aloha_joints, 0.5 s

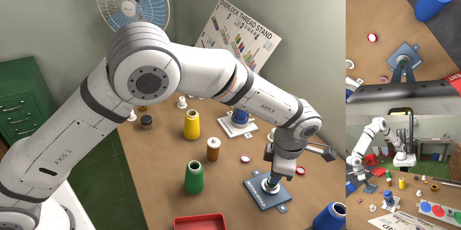R joints 25 43 85 0 52 32, 618 -258 70, 0 1 -100, -84 -54 0, 11. Torso joints 472. Camera 166 -416 701, 43 58 -69, 78 -62 -4
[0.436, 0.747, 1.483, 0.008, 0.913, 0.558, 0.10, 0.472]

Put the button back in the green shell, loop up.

[0.436, 0.756, 1.490, 0.008, 0.897, 0.558, 0.08, 0.472]
